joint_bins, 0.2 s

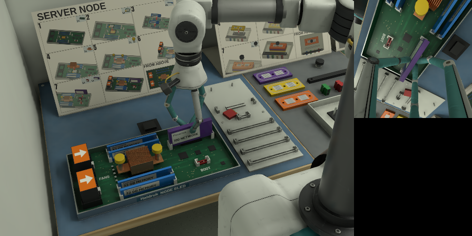R joints 102 27 -94 94 -83 90 -114, 508 -14 900, -4 -1 -100, 100 2 -4, 12, tips 0 -12 195, 7 10 197, -6 10 196. Torso joints 274. Camera -167 242 1575, 71 -23 -66, -33 -94 -2

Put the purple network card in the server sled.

128 128 128 127 128 128 128 12 128 129 127 129 127 128 128 127 129 128
